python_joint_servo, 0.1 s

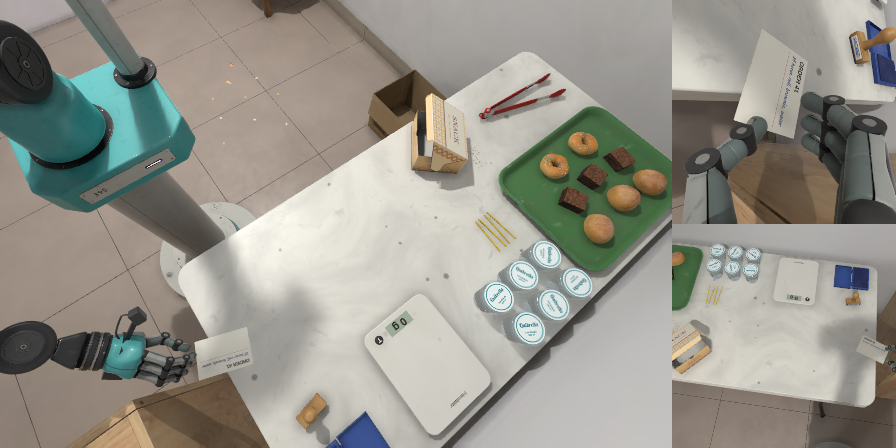R joints 34 65 115 -51 -6 -48, 505 -48 790, 52 58 -63, 78 -3 62, 26, tips 0 -21 122, 19 20 123, 0 20 123, -19 20 123. Camera 653 186 1439, -28 23 -93, 59 80 2
arm.servo_j([0.602, 1.135, 2.010, -0.890, -0.102, -0.842])
arm.gripper.move(0.026)
arm.move_thumb(0.000, -0.021, 0.122)
arm.move_index(0.019, 0.020, 0.123)
arm.move_middle(0.000, 0.020, 0.123)
arm.move_ring(-0.019, 0.020, 0.123)

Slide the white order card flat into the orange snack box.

arm.servo_j([0.674, 1.198, 1.972, -0.989, -0.024, -1.105])
